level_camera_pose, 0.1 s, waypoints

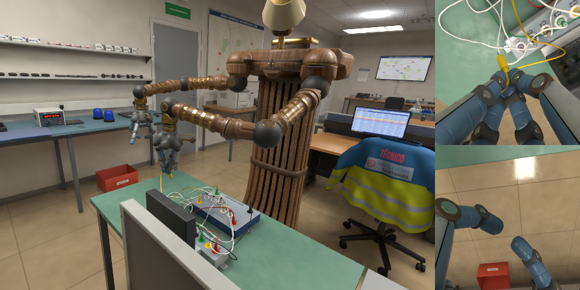R -446 411 1349, 1 100 0, -99 1 11, 22, tips 0 -21 163, 144 0 159, 0 21 163, -144 0 159. L -210 427 941, -7 100 -3, 83 4 -56, 5, tips 0 14 183, 10 -3 184, -3 -11 184, -1 2 180. Base. Camera 661, 2 30 95, 100 -5 0
R389603587501600500401501511022t500500500i500500500m500500500r500500500 L447607485493600497583504444005t500500500i500500500m500500500r500500500 B500500500

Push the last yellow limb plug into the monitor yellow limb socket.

R389603587501600500401501511021t500500499i503500498r497500498 L438610496493600497580504441000t500465477i451503465m503549465r538498471
